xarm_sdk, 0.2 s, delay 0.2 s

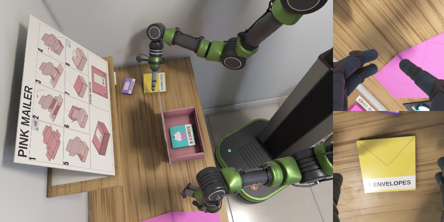R 458 -535 898, 17 -8 -98, -43 -90 0, 126, tips 0 -75 145, 12 74 146, -12 74 146. L 601 59 968, 31 -33 -89, -25 87 -42, 30, tips 0 24 145, 12 -23 147, -12 -23 146. Base. Camera 692 140 1966, -17 -40 -90, -87 48 -5
right.set_servo_cartesian([457.6, -534.7, 898.2, 180.0, -10.8, -25.2])
right.set_gripper_position(850)
right.move_thumb(0.0, -75.4, 145.3)
right.move_index(11.5, 74.4, 146.3)
right.move_middle(-11.5, 74.1, 146.5)
left.set_servo_cartesian([601.2, 59.2, 968.3, -154.9, 10.7, -158.9])
left.set_gripper_position(201)
left.move_thumb(0.0, 24.0, 145.3)
left.move_index(11.5, -23.1, 146.7)
left.move_middle(-11.5, -22.5, 146.4)
base.move(0.0, 0.0, 0.0)

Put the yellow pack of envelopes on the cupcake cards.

right.set_servo_cartesian([457.1, -534.2, 881.9, 179.9, -10.8, -25.5])
right.move_thumb(0.0, -75.5, 145.3)
right.move_index(11.5, 74.3, 146.3)
right.move_middle(-11.5, 74.2, 146.6)
left.set_servo_cartesian([601.0, 59.5, 968.3, -154.9, 10.7, -158.9])
left.set_gripper_position(203)
left.move_thumb(0.0, 24.3, 145.3)
left.move_index(11.5, -23.2, 147.1)
left.move_middle(-11.5, -23.1, 146.7)
base.move(0.0, -0.1, 0.0)
